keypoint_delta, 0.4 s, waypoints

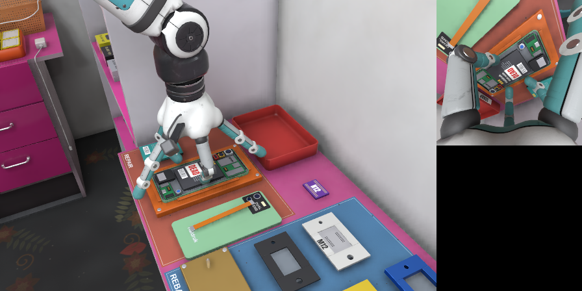R -70 449 519, 0 100 1, -40 -1 92, 63, tips 0 -39 142, 112 -37 129, 23 32 141, -23 32 142, -111 -36 131. Base. Camera 491, -4 62 79, 100 7 0

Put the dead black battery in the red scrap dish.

R500503505498500505501500497t500500500i500500500m500500500r500500500l498499498 B500500500
